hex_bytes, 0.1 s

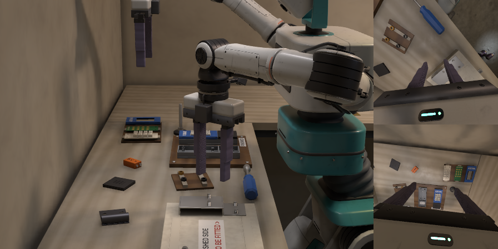R -118 292 1649, 0 100 0, 7 0 100, 128. L 56 467 1221, 0 100 0, 78 -1 -62, 54. Base. Camera 560, 0 28 96, 100 0 0

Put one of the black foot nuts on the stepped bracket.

8008008008008008000008897AC8008028075EC9EA800800800
